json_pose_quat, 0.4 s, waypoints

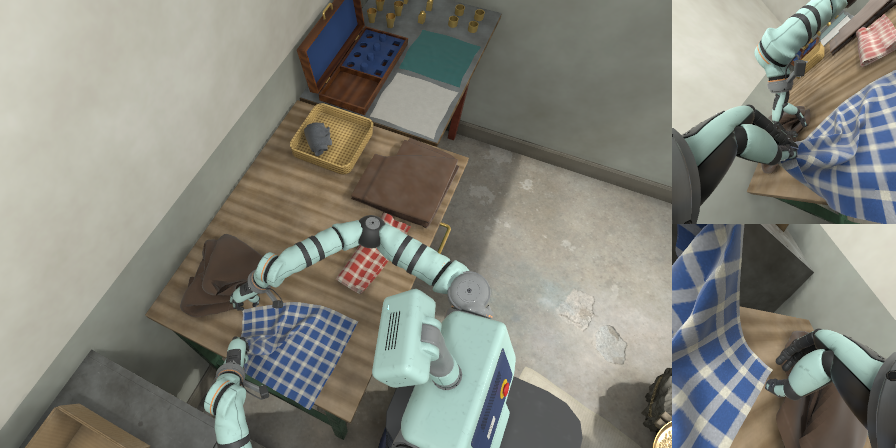R 701 12 850, 2 2 -100, 81 58 3, 24, tips 13 21 105, 18 58 105, 3 58 106. L 613 135 932, 17 -27 -95, -50 81 -31, 0, tips 12 -34 105, 18 -38 104, 4 -39 105. Base. Camera 196 309 2148, 26 -43 -86, -89 -45 -5
{"right": {"position": [0.701, 0.012, 0.850], "rotation": [0.002, 0.457, 0.889, 0.015], "gripper": 0.024, "thumb": [0.013, 0.021, 0.105], "index": [0.018, 0.058, 0.105], "middle": [0.003, 0.058, 0.106]}, "left": {"position": [0.613, 0.135, 0.932], "rotation": [0.043, -0.271, 0.949, -0.153], "gripper": 0.000, "thumb": [0.012, -0.034, 0.105], "index": [0.018, -0.038, 0.104], "middle": [0.004, -0.039, 0.105]}, "base": [0.000, 0.000, 0.000]}

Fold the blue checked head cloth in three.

{"right": {"position": [0.707, 0.022, 0.815], "rotation": [-0.004, 0.457, 0.889, -0.002], "index": [0.018, 0.057, 0.106], "middle": [0.003, 0.058, 0.105]}, "left": {"rotation": [0.044, -0.271, 0.949, -0.153], "thumb": [0.017, -0.068, 0.085], "index": [0.014, -0.018, 0.091], "middle": [0.005, -0.027, 0.098]}}
